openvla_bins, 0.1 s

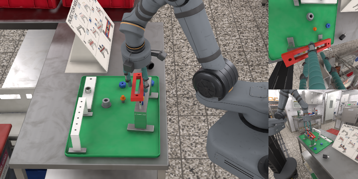R 21 -26 1502, 8 59 80, -57 -64 52, 58. Camera 1090, -3 -77 -63

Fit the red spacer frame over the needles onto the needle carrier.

128 130 130 128 128 128 99
